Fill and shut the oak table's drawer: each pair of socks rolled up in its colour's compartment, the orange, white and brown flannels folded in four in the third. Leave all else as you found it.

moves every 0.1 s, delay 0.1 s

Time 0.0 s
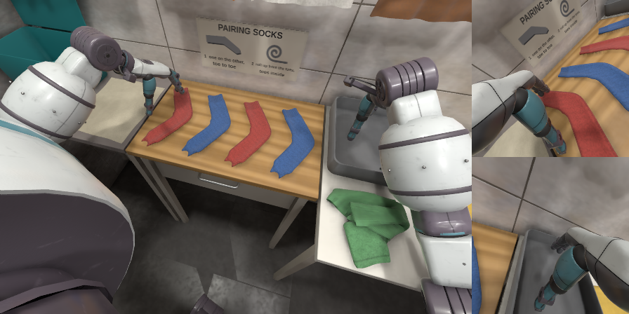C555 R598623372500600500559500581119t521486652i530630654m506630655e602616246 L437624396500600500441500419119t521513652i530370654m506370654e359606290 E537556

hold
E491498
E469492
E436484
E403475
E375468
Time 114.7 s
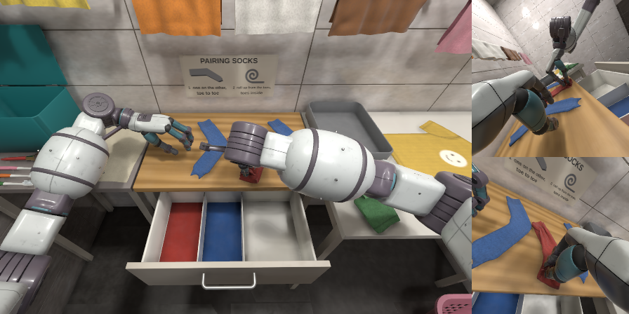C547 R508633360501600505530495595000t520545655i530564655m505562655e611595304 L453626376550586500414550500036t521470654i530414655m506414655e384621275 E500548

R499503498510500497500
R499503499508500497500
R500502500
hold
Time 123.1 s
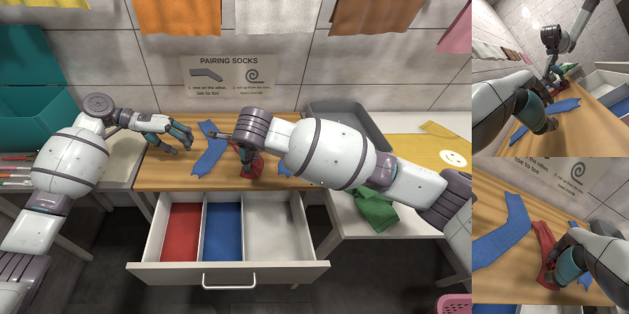C547 R510635366498600495529505596018t521539653i530578655m506577655e612593305 L453626376550586500414550500036t521470654i530414655m506414655e384621275 E500548

R499499498514499496500t500498500i500503500m500503500e502499499
R499499497515499496500t500496500
R499499497515499495500i500499500
R499499495512499496500t500496500i500500499
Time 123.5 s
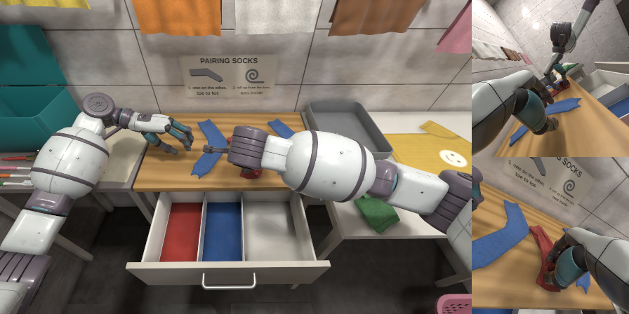C547 R510634366503599513527487595024t521536653i530581655m506580655e613594304 L453626376550586500414550500036t521470654i530414655m506414655e384621275 E500548

R498500492508498498500i500500499
R498501490506498498500t500496501i500501500m500502500
R498500489505498498500t501496501
R497500489505498499500t501494501i500502501
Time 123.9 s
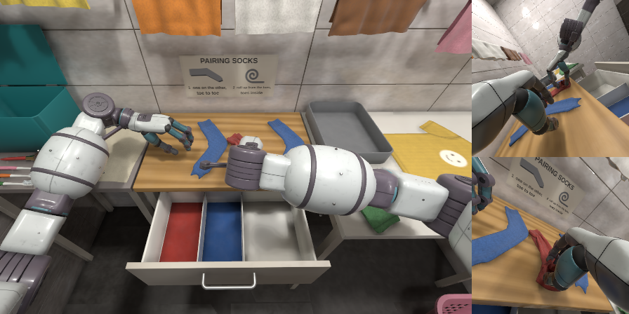C547 R509633363506597524524475594026t521535653i530581655m506581655e613595303 L453626376550586500414550500036t521470654i530414655m506414655e384621275 E500548

R497500489505497499500t500496501i500501500e502499498
R497500489505497499500t500494500i500502499m500502499e502499499
R497499489505498499500e502500499
R498500492504499499500t500497500i500501500m500501500
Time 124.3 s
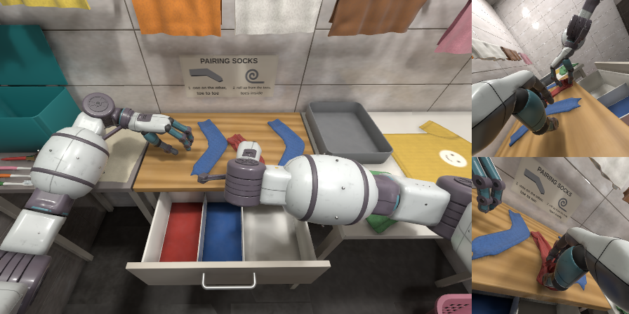C547 R508633359506595530520469593031t522530654i530582654m506582654e614595302 L453626376550586500414550500036t521470654i530414655m506414655e384621275 E500548

hold
Rt500503500
Rt500504500
hold
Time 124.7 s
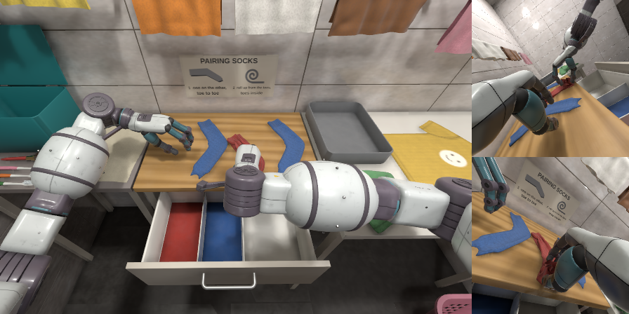C547 R508633358507594533519466592032t522531654i530583655m506583655e614595302 L453626376550586500414550500036t521470654i530414655m506414655e384621275 E500548

hold
hold
R500497500
R500493500
R500490500
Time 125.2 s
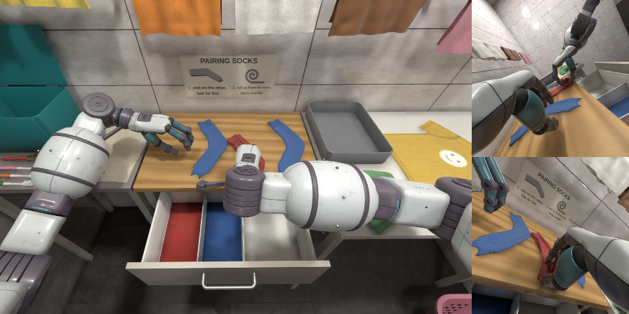C547 R508632358507594533519466592030t522532654i530583655m506583655e614595302 L453626376550586500414550500036t521470654i530414655m506414655e384621275 E500548

R500491500
R500494500
hold
hold
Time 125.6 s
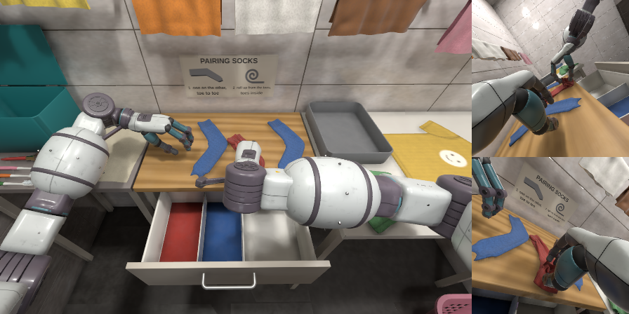C547 R508629358507594533519466592030t522532654i530583655m506583655e614594303 L453626376550586500414550500036t521470654i530414655m506414655e384621275 E500548

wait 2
R499497498501500500500t500499500i500501500m500501500
R499494496502500500500m500502500
R499492495502500499500t500498500i500502500
R499492495502500499500t500499500
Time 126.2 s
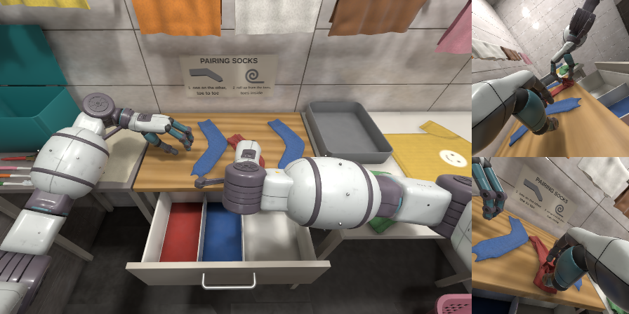C547 R507627356507593535519464591032t522531654i530584655m506585655e614594303 L453626376550586500414550500036t521470654i530414655m506414655e384621275 E500548

R498496492503500499500t500499500i500502500m500501500
R497500488504500499500e496502501
R496502486505501499500t500498500m500502500e494504502
R496501487505501499500t500499500m500501500
